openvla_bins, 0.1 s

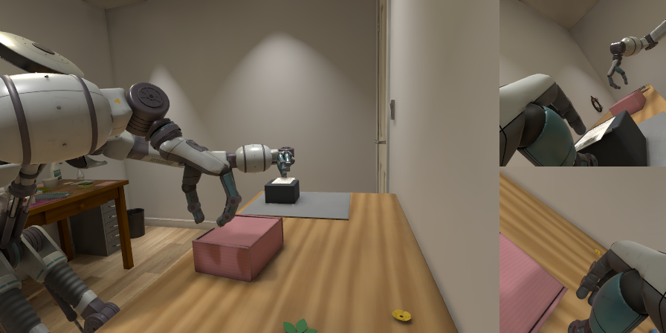R -79 100 646, 7 99 15, 96 -2 -27, 34, tips 22 31 154, 30 85 154, 6 85 154. L 152 42 1345, -1 76 -65, 9 65 76, 18, tips 22 -31 153, 23 -85 155, 8 -55 93. Base. Camera 351, -6 -99 -16

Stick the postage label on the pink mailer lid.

128 128 128 128 128 128 73 128 128 128 128 128 128 128 128 128 128 128 126 128 128 128 39 128 128 128 128 128 128 128 128 128 128 128 128
